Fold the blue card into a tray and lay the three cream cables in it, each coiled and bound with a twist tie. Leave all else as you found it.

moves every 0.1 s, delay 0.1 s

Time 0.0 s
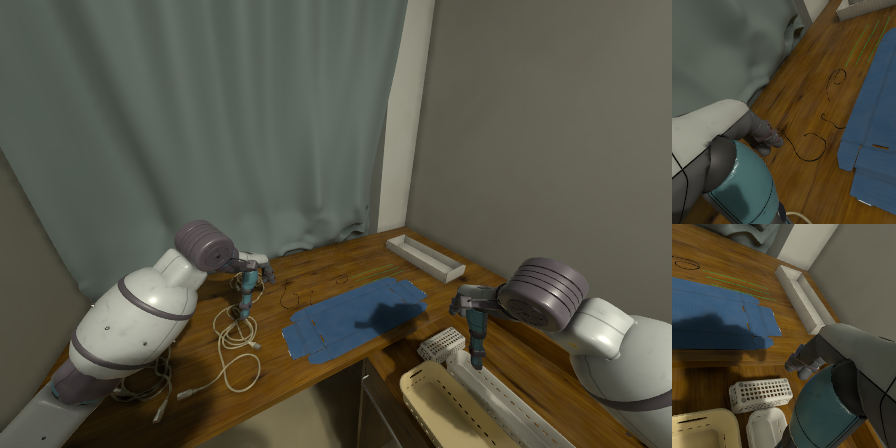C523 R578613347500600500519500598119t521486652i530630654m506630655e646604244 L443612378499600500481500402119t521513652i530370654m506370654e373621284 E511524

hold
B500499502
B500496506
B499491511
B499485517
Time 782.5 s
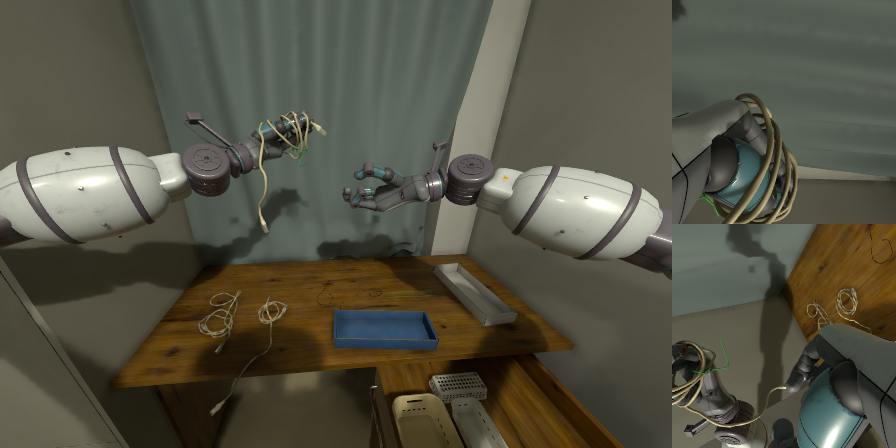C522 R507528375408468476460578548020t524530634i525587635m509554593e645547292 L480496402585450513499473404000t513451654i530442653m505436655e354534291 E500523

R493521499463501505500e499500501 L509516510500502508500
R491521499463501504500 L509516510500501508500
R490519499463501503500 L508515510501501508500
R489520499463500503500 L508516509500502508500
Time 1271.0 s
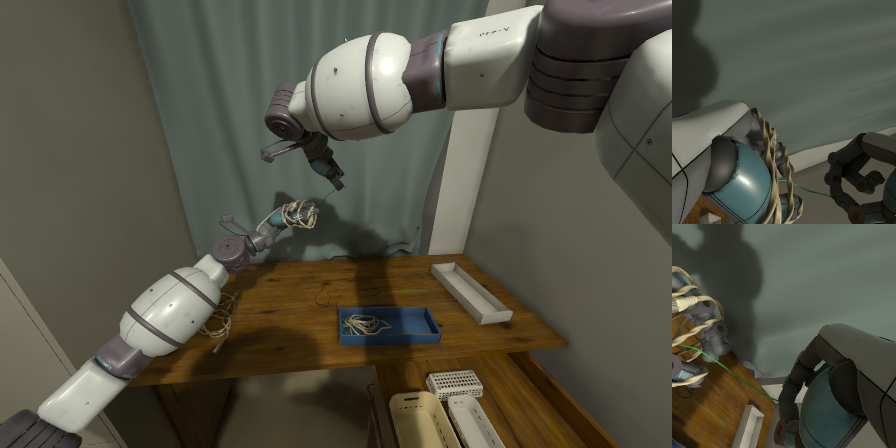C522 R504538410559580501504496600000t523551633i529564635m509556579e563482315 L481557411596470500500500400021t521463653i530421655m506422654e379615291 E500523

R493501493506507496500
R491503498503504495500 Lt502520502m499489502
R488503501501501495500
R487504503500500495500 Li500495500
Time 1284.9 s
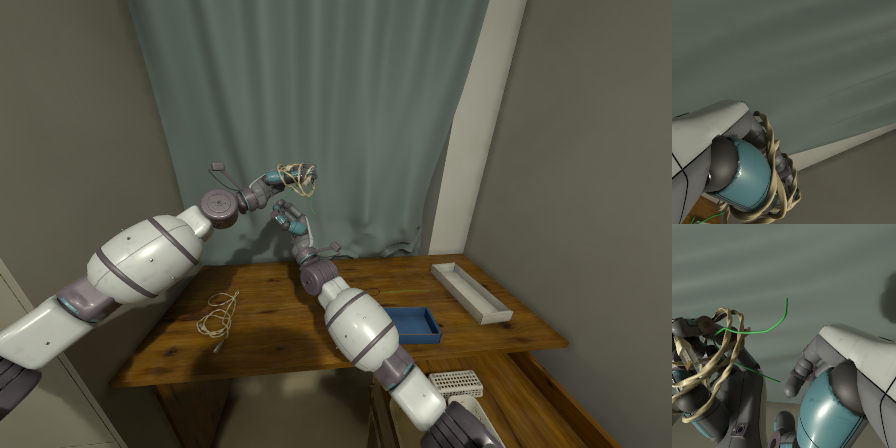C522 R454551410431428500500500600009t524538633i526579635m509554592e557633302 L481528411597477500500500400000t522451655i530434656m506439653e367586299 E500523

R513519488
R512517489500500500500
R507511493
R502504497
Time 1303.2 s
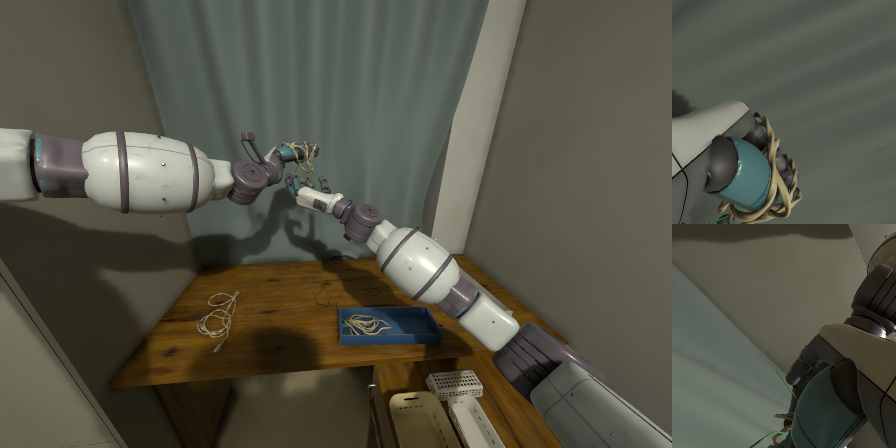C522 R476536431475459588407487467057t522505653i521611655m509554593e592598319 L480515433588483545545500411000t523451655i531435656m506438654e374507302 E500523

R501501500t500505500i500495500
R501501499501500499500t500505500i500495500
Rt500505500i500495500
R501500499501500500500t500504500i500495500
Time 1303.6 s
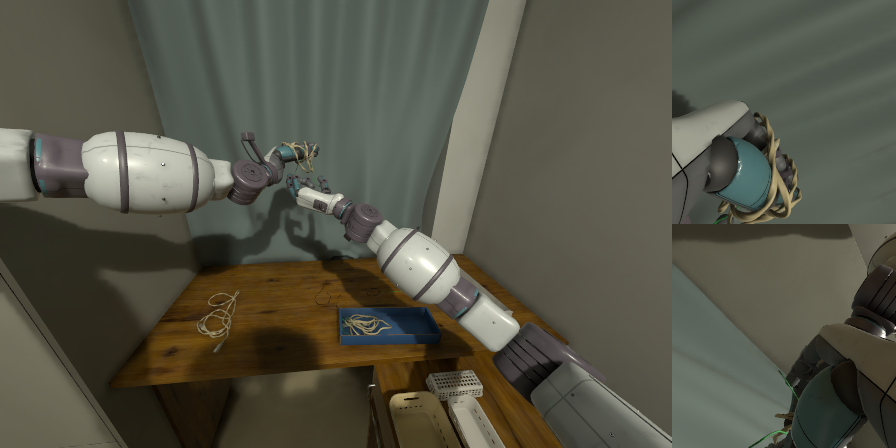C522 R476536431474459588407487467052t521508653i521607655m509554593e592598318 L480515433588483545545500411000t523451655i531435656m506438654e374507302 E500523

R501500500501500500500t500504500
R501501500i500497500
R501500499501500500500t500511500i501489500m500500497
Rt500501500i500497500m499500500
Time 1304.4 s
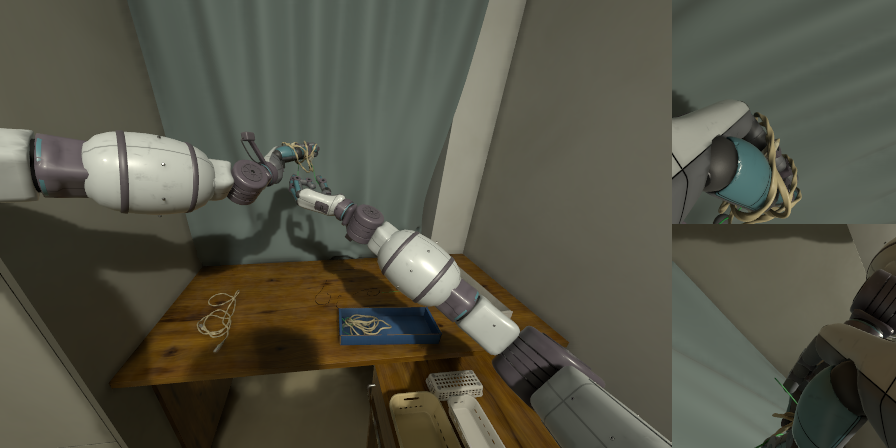C522 R477536431474457586406489466037t522518653i522596655m508554593e592600318 L480515433588483545545500411000t523451655i531435656m506438654e374507302 E500523

R501501499501500500500t500505500i500495500
R501500499t500503500i501495500
R500501499501500500500t500499500i500498500
R500501499t501511498i502489498m501500498
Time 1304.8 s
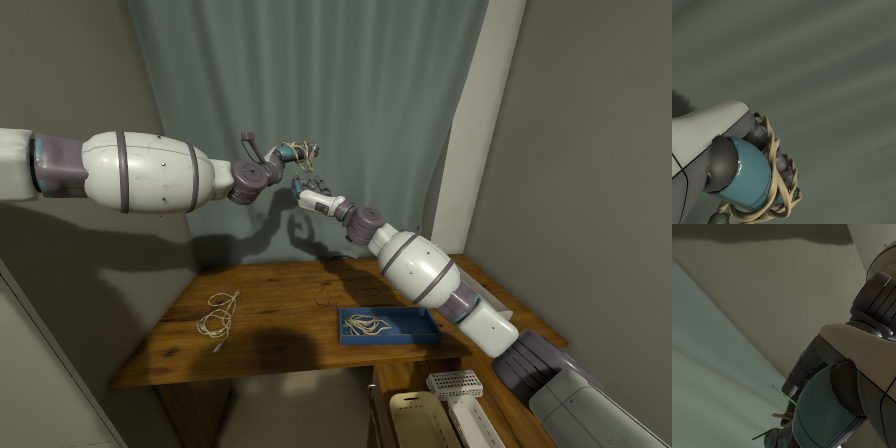C522 R477537430474456586406489466025t521527653i522589655m508554593e591601317 L480515433588483545545500411000t523451655i531435656m506438654e374507302 E500523

R500501500501500500500t502523495i503479495m501499496
R501501500t502530492i504472492
R501501500501500500500t501520494i502482494m500500496
Rt500505499i500496499m500500496
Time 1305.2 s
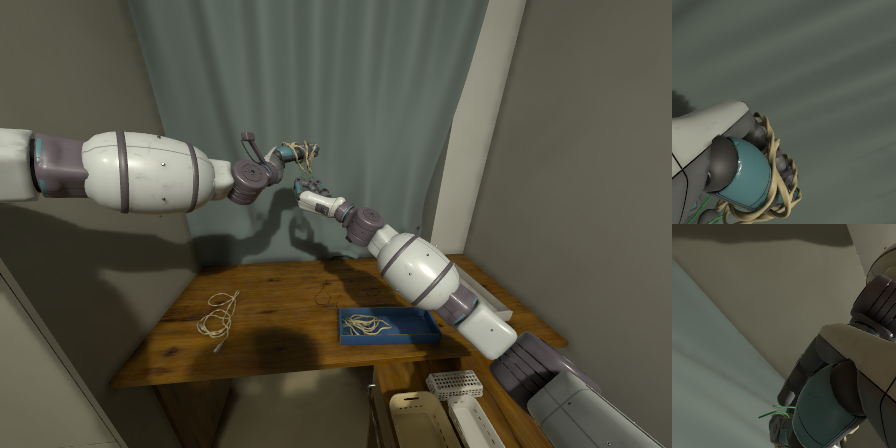C522 R477537430474455585406490466000t523546649i525569650m509553590e591603317 L480515433588483545545500411000t523451655i531435656m506438654e374507302 E500523

R500500499t499497502i499503502m500500496
Rt499494503i499506503m500500496
Rt499494503i499505503m500500496
Rt500495502i499505502
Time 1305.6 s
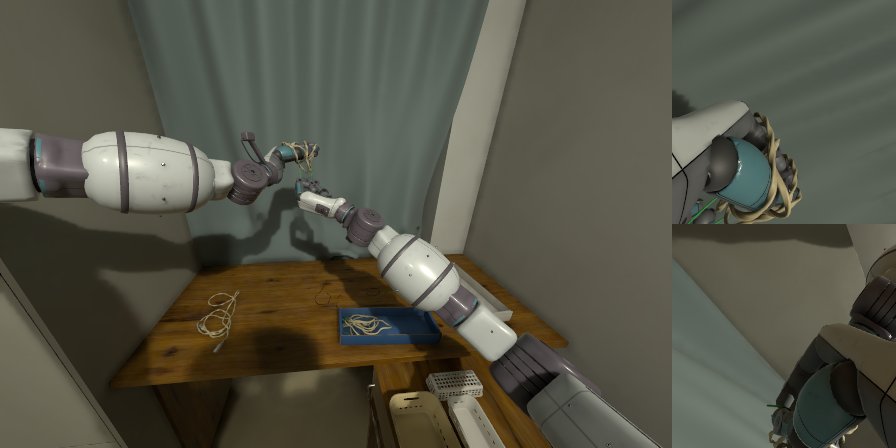C522 R477537430474454585406490466000t522547650i525569651m509554585e591603317 L480515433588483545545500411000t523451655i531435656m506438654e374507302 E500523

Rt500489502i499511502m500500501
R499500501t499474503i497526503m500501505
Rt499465501i497535501m500500505
Rt500471500i498528500m499501508
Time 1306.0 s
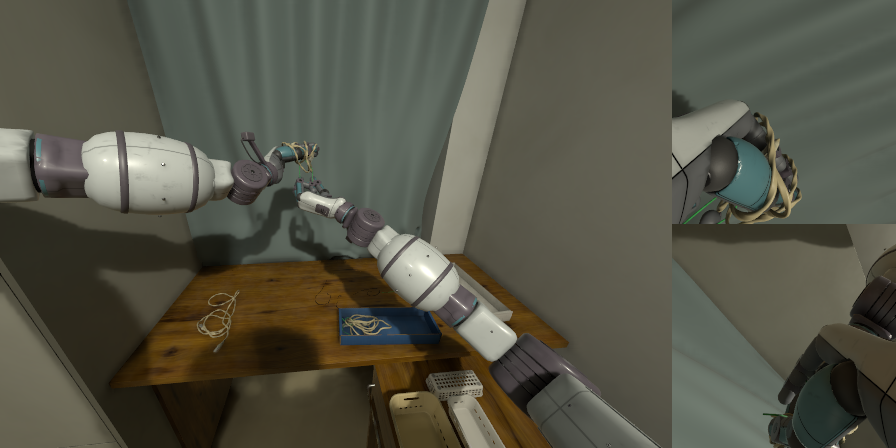C522 R477537430474454585406490466013t522534653i523582655m509554584e590603317 L480515433588483545545500411000t523451655i531435656m506438654e374507302 E500523

hold
hold
Rm500500502
Rt500499500
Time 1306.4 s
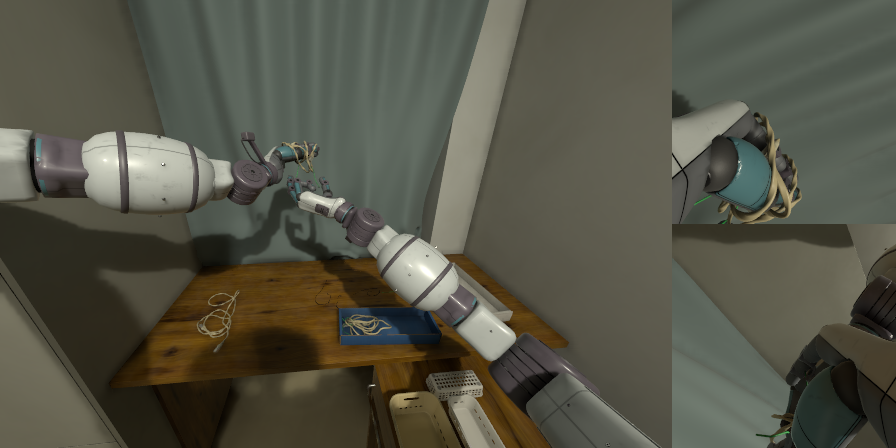C522 R477537430474454585406490466056t521506653i521610655m508555592e590603317 L480515433588483545545500411000t523451655i531435656m506438654e374507302 E500523

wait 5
R499499500
hold
hold
hold
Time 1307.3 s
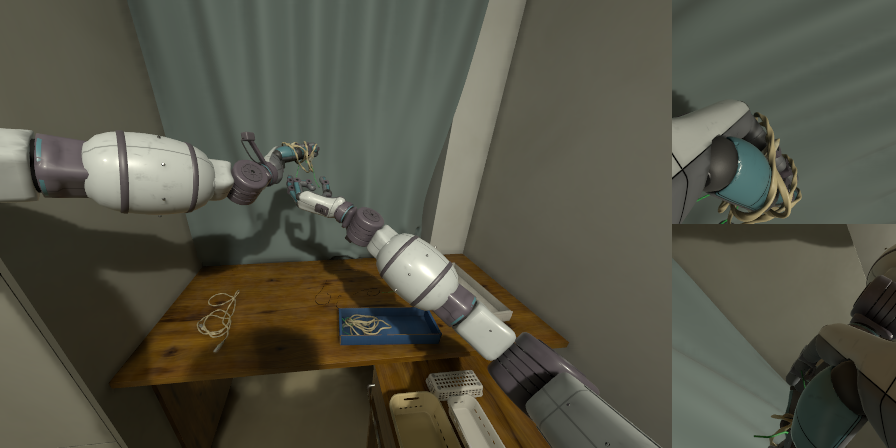C522 R477537430474454585406490466057t521505653i521610655m508554593e590603317 L480515433588483545545500411000t523451655i531435656m506438654e374507302 E500523

hold
R499500500
hold
R499500501
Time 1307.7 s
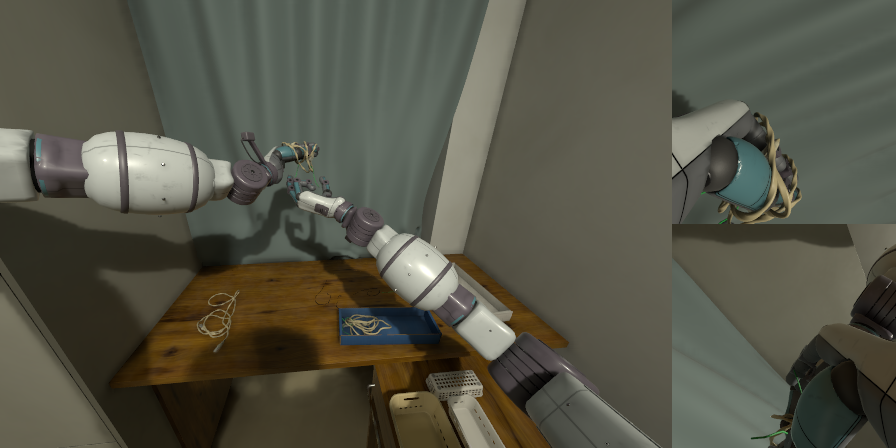C522 R477537430474454585406490466057t521505653i521610655m508554593e590603317 L480515433588483545545500411000t523451655i531435656m506438654e374507302 E500523

hold
R499499500
hold
hold
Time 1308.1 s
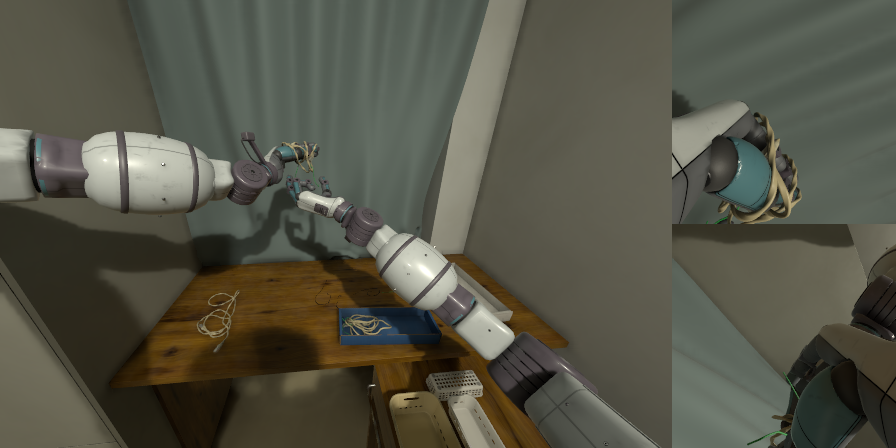C522 R476537430474454585406490466057t521505653i521610655m508554593e590603317 L480515433588483545545500411000t523451655i531435656m506438654e374507302 E500523

hold
R500500501
R500501499
R502506490
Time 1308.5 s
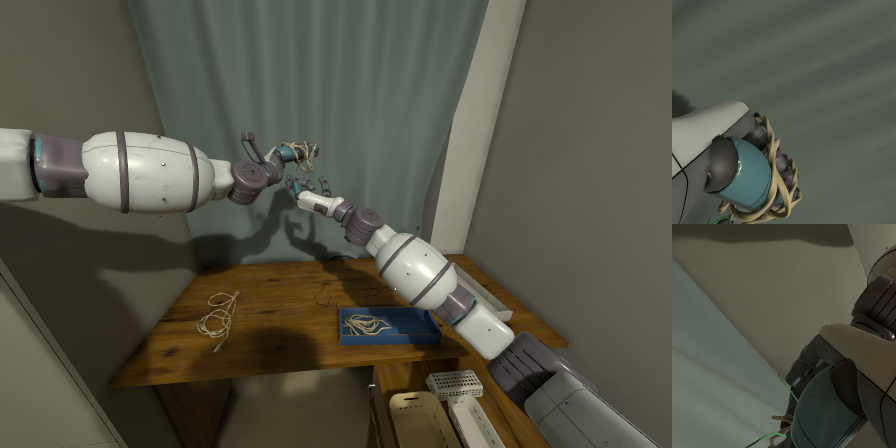C522 R476537430474454585406490466057t521505653i521610655m508554593e590603317 L480515433588483545545500411000t523451655i531435656m506438654e374507302 E500523

R505512481
R508515476
R509514475
R507514476
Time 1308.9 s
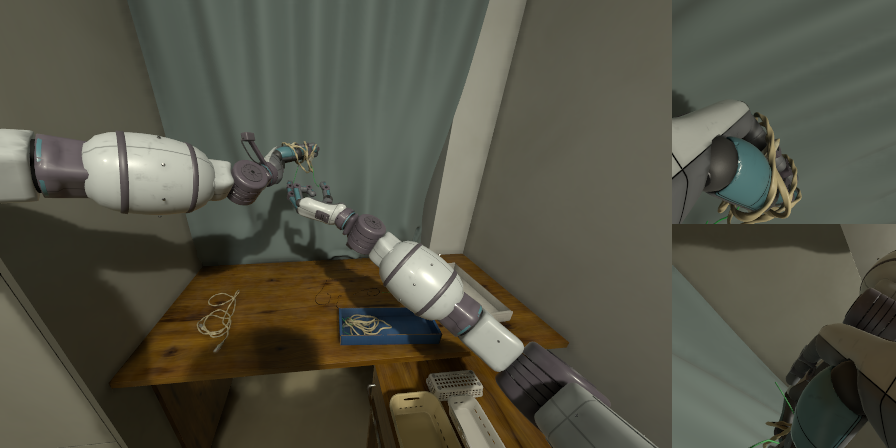C522 R478541424474454585406490466057t521505653i521610655m508554593e594607313 L480515433588483545545500411000t523451655i531435656m506438654e374507302 E500523

R506514478
R503509486
R501504495
hold
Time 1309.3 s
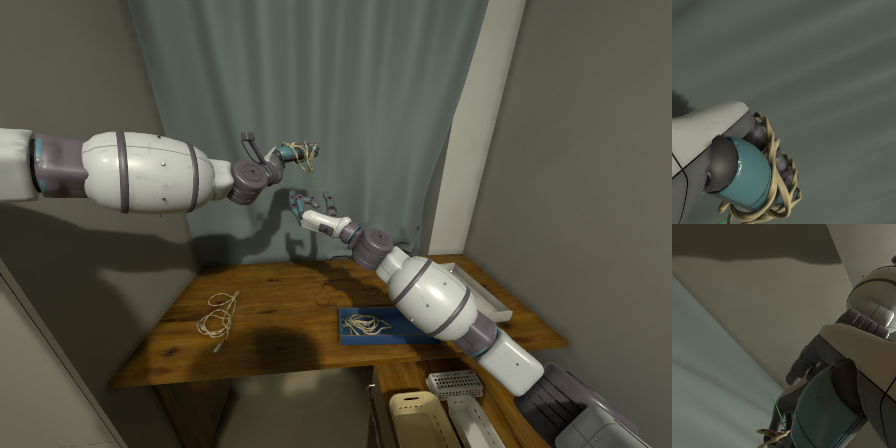C522 R480546416474454585406490466057t521505653i521610655m508554593e599612307 L480515433588483545545500411000t523451655i531435656m506438654e374507302 E500523

hold
hold
hold
hold
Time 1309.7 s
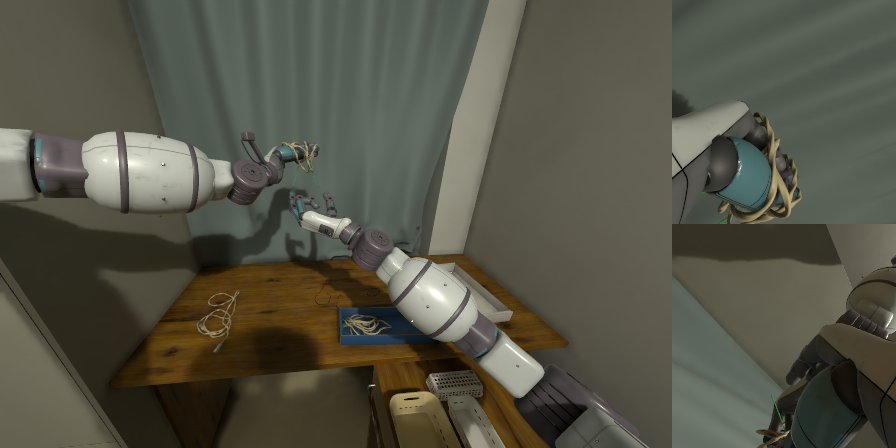C522 R480547415474454585406490466057t521505653i521610655m508554593e599613307 L480515433588483545545500411000t523451655i531435656m506438654e374507302 E500523

hold
hold
hold
hold
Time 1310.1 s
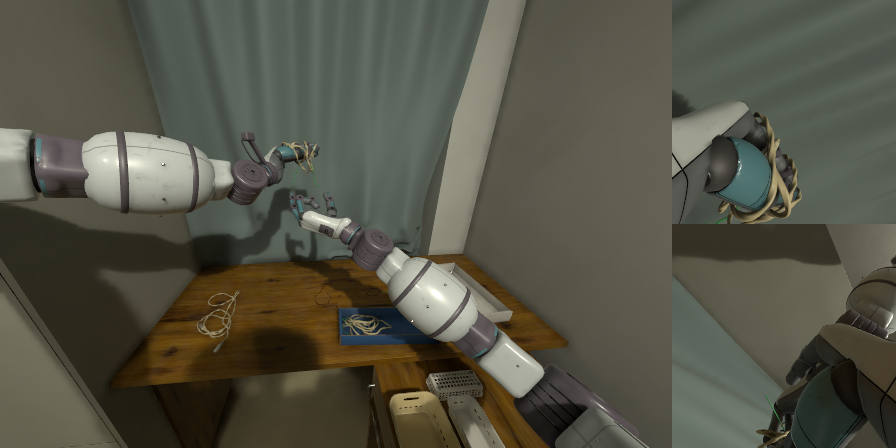C522 R480546415474454585406490466057t521505653i521610655m508554593e599613307 L480515433588483545545500411000t523451655i531435656m506438654e374507302 E500523

hold
hold
hold
R503504500505506497500 L503500500
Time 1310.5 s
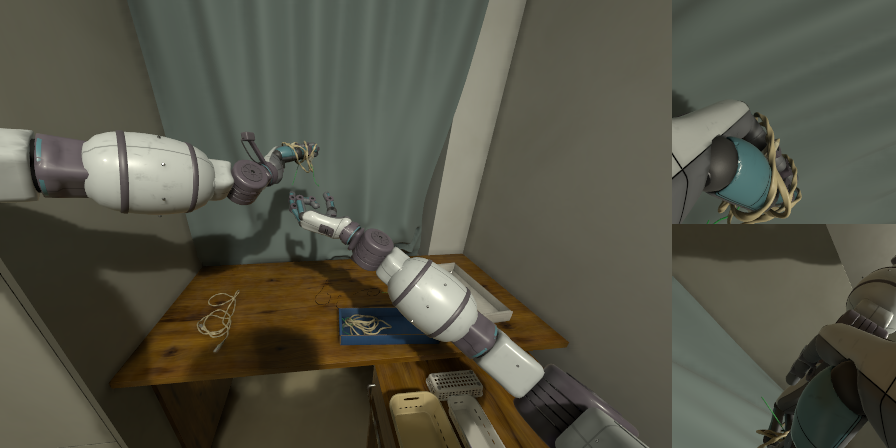C522 R480546415474454585406490466057t521505653i521610655m508554593e599613307 L480515433588483545545500411000t523451655i531435656m506438654e374507302 E500523

R505508500509511493500 L506501499
R506511500511513491500 L507502499
R506509501511514491500 L507501499500501500500
R506510501511514492500 L507501499
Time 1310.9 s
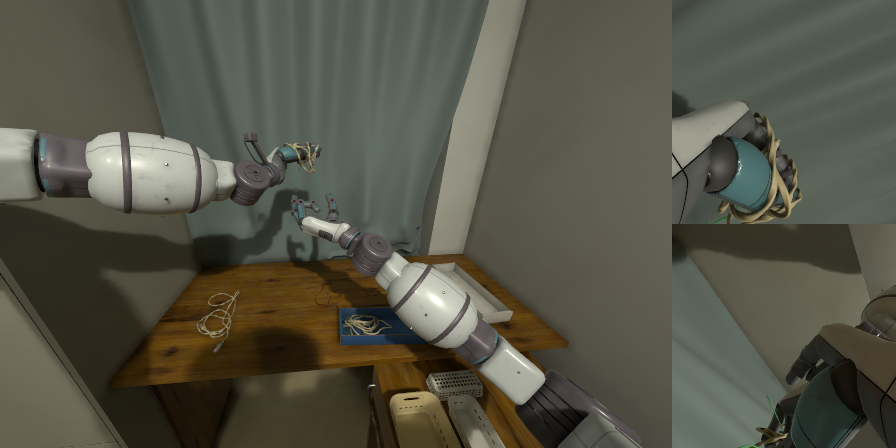C522 R482548415479449583403499475057t521505653i521610655m508554593e599615305 L482516433588483545545500411000t523451655i531435656m506438654e375506302 E500523

R506510501511514491500 L507501499
R506510501511514491500 L507500499
R506508501511513491500 L508500499
R506509500510513491500 L508501499
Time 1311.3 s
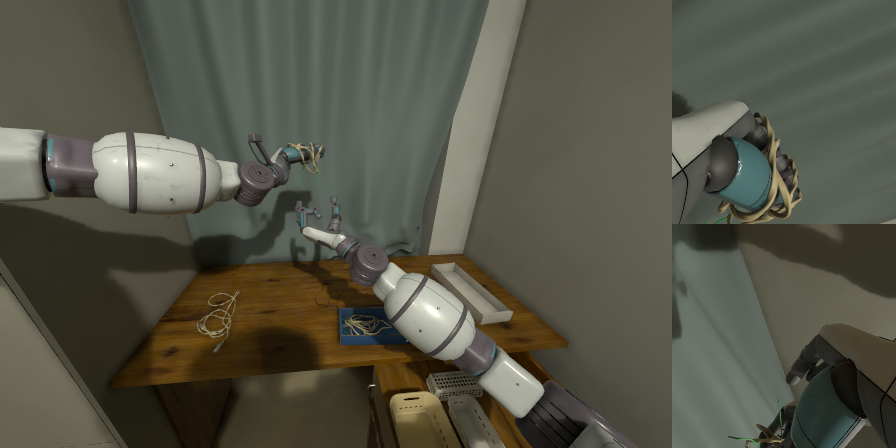C522 R485552415488438577401514496057t521505653i521610655m508554593e598619303 L485516432588483544545500410000t523451655i531435656m506438654e376506303 E500523

R506508501509514490500 L507502500
R507508501509514490500 L506501500
R507508502509513490500 L506501499e505496502
R507509501509513490500 L507501499e505496502
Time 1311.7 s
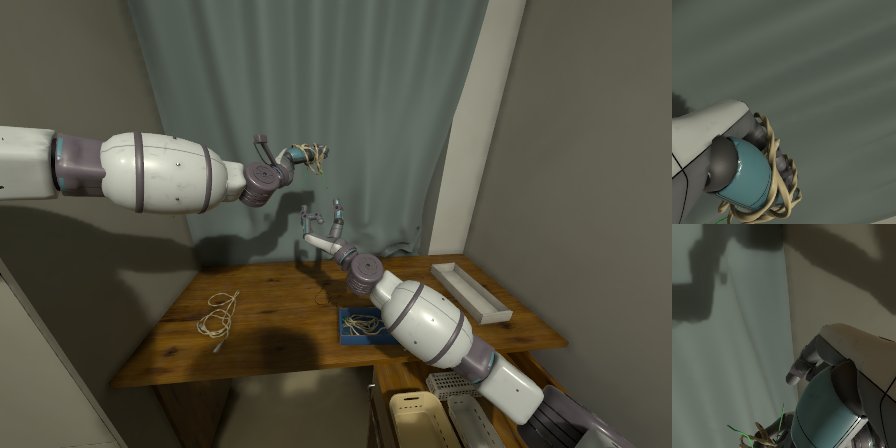C522 R488555415493427568406528521057t521505653i521610655m508554593e598620302 L488516432588483544545500410000t523451655i531435656m506438654e378506305 E500523

R507506501509513490500 L508501499e505498503
R507507501509514489500 L508501500e505498503
R507506502508514489500 L507501500e505498503
R507505501508513489500 L506500499500501500500e504498502
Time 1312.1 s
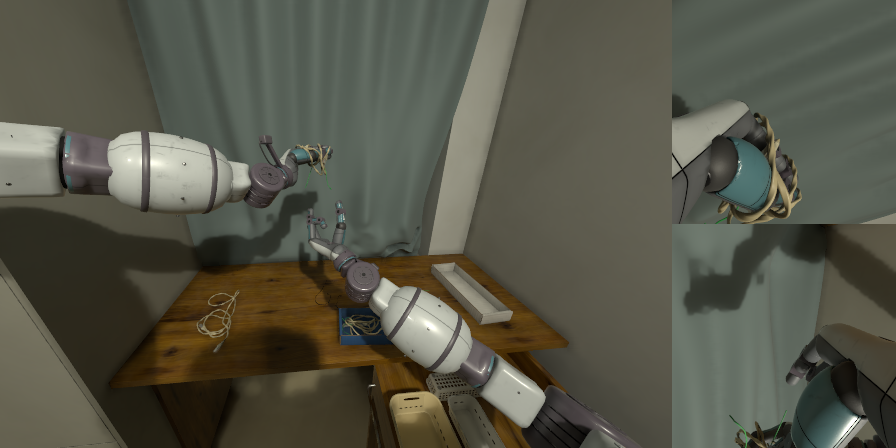C522 R491558415493419559418538543057t521505653i521610655m508554593e600619302 L491517432588483544544500410000t523451655i531435656m506438654e380505306 E500523

R507505501508513489500 L506502499e502501502
R508505501508514489500 L507502499e504500503
R508504501507514488500 L507501499
R508504501507514488500 L508501499
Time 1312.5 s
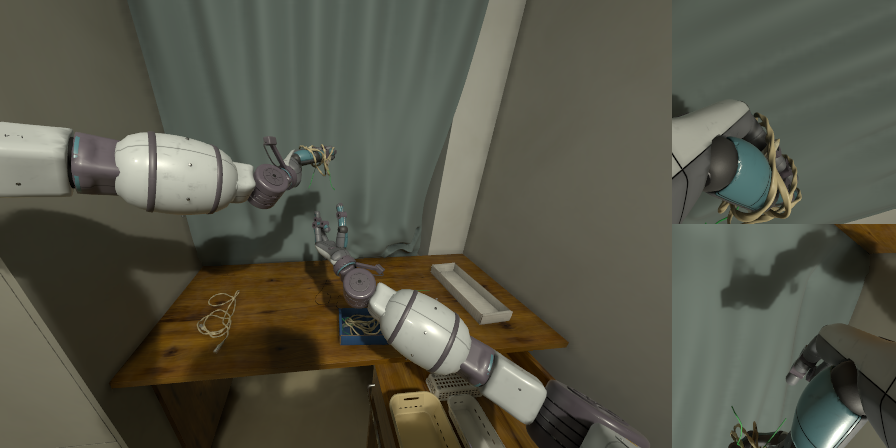C522 R494560416490414550435544562057t521505653i521610655m508554593e602617303 L494518432589483543544500410000t523451655i531435656m506438654e382505307 E500523

R508503501507513488500 L508501499
R507503501506513489500 L507501499
R508501501506514489500 L506501500
R508501500506514488500 L506501499
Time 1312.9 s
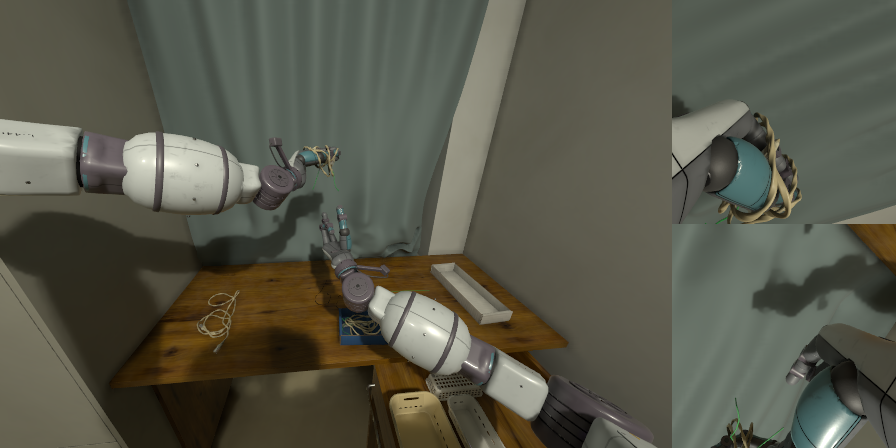C522 R497561416484412544457546577057t521505653i521610655m508554593e603614304 L497518431589483543544500410000t523451655i531435656m506438654e383504308 E500523

R508501500506514487500 L507501499
R508499501505514488500 L508501499
R508499501505514488500 L508501499
R508499500505514488500e503493504 L507502499500501500500
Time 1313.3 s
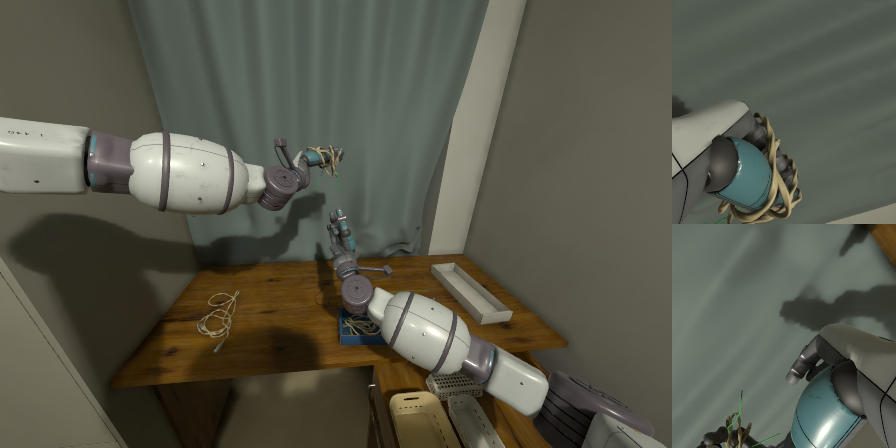C522 R500561416476412541482545588057t521505653i521610655m508554593e604613305 L500518431589483543544500410000t523451655i531435656m506438654e385504309 E500523

R508498500505514488500 L506501500
R508497500504514487500 L506501500
R508497500504514487500 L507501499
R509496499504514488500 L508501499
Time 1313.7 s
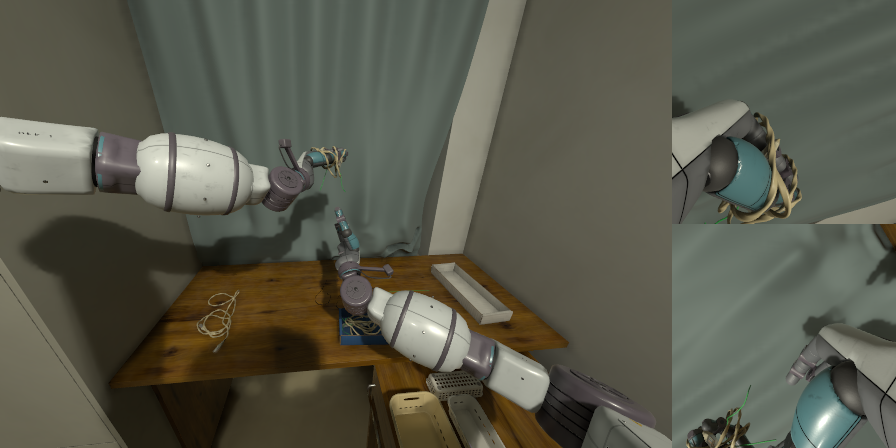C522 R503561416468414540509540591057t521505653i521610655m508554593e605610306 L503519431589483542543500410000t523451655i531435656m506438654e387504310 E500523

R508496499503514488500 L508501499e507495502
R508496500503514487500e503492503 L507501499
R508495500503514487500e503491503 L507501499
R508494500502514488500e502492503 L507501499
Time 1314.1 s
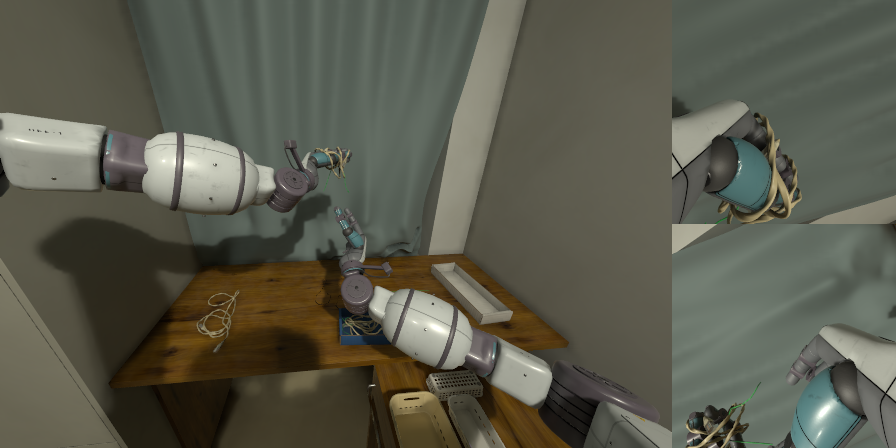C522 R506559416461419544534531589057t521505653i521610655m508554593e606607307 L506519430589483542543500410000t523451655i531435656m506438654e389503311 E500523

R507494499502514488500 L507502499
R507494499502514487500 L507501499
R507494499501514487500 L507500499
R508493499501514488500 L508501499500501500500
